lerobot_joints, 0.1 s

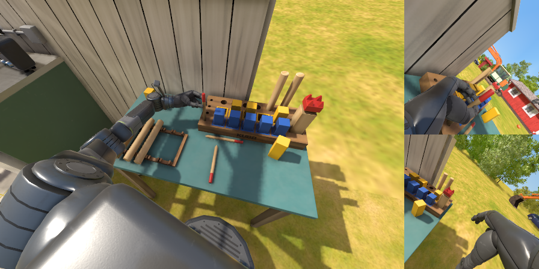R joints 68 88 -41 126 83 -67 26, 418 -331 333, 17 5 -98, 95 25 18, 96, tips 15 -12 123, 23 106 124, 6 106 125, -10 40 67, -21 39 60. L joints 29 46 -20 61 143 -68 -11, 517 306 148, -11 -99 -3, -99 11 -1, 9, tips 15 -35 124, 24 -58 125, 6 -58 125, -10 -42 56, -22 -42 51. Torso joints 262. Base. Head 31 50. Camera 89 39 602, 50 33 -80, 51 -86 -3
{"right_j1.pos": 68.4, "right_j2.pos": 87.5, "right_j3.pos": -41.1, "right_j4.pos": 126.0, "right_j5.pos": 83.4, "right_j6.pos": -66.6, "right_j7.pos": 26.4, "right_grip.pos": 100, "right_thumb_x.pos": 15.1, "right_thumb_y.pos": -12.3, "right_thumb_z.pos": 123.0, "right_index_x.pos": 23.2, "right_index_y.pos": 105.6, "right_index_z.pos": 124.3, "right_middle_x.pos": 6.1, "right_middle_y.pos": 106.3, "right_middle_z.pos": 125.3, "right_ring_x.pos": -9.9, "right_ring_y.pos": 39.6, "right_ring_z.pos": 66.6, "right_little_x.pos": -21.4, "right_little_y.pos": 38.8, "right_little_z.pos": 59.9, "left_j1.pos": 28.6, "left_j2.pos": 46.0, "left_j3.pos": -19.8, "left_j4.pos": 61.0, "left_j5.pos": 142.8, "left_j6.pos": -68.0, "left_j7.pos": -10.7, "left_grip.pos": 9, "left_thumb_x.pos": 15.4, "left_thumb_y.pos": -34.7, "left_thumb_z.pos": 123.6, "left_index_x.pos": 23.7, "left_index_y.pos": -58.4, "left_index_z.pos": 125.1, "left_middle_x.pos": 6.4, "left_middle_y.pos": -58.4, "left_middle_z.pos": 125.2, "left_ring_x.pos": -9.8, "left_ring_y.pos": -41.9, "left_ring_z.pos": 56.2, "left_little_x.pos": -21.7, "left_little_y.pos": -41.6, "left_little_z.pos": 51.4, "t1.pos": 261.9, "forward.pos": 0.0, "left.pos": 0.0, "turn_left.pos": 0.0, "pan.pos": 30.6, "tilt.pos": 50.2}

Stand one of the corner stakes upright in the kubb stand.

{"right_j1.pos": 68.4, "right_j2.pos": 87.5, "right_j3.pos": -41.1, "right_j4.pos": 126.0, "right_j5.pos": 83.4, "right_j6.pos": -66.7, "right_j7.pos": 26.4, "right_grip.pos": 100, "right_thumb_x.pos": 14.9, "right_thumb_y.pos": -12.0, "right_thumb_z.pos": 123.1, "right_index_x.pos": 22.6, "right_index_y.pos": 105.6, "right_index_z.pos": 124.2, "right_middle_x.pos": 5.4, "right_middle_y.pos": 106.3, "right_middle_z.pos": 125.3, "right_ring_x.pos": -10.3, "right_ring_y.pos": 39.9, "right_ring_z.pos": 66.6, "right_little_x.pos": -21.2, "right_little_y.pos": 38.8, "right_little_z.pos": 59.8, "left_j1.pos": 29.0, "left_j2.pos": 45.6, "left_j3.pos": -20.3, "left_j4.pos": 59.5, "left_j5.pos": 142.0, "left_j6.pos": -68.5, "left_j7.pos": -11.9, "left_grip.pos": 0, "left_thumb_x.pos": 16.2, "left_thumb_y.pos": -44.5, "left_thumb_z.pos": 120.4, "left_index_x.pos": 22.8, "left_index_y.pos": -53.5, "left_index_z.pos": 123.6, "left_middle_x.pos": 5.7, "left_middle_y.pos": -53.8, "left_middle_z.pos": 122.6, "left_ring_x.pos": -9.9, "left_ring_y.pos": -42.1, "left_ring_z.pos": 55.9, "left_little_x.pos": -21.0, "left_little_y.pos": -40.7, "left_little_z.pos": 52.0, "t1.pos": 261.7, "forward.pos": 0.1, "left.pos": 0.0, "turn_left.pos": 0.0, "pan.pos": 30.5, "tilt.pos": 50.2}
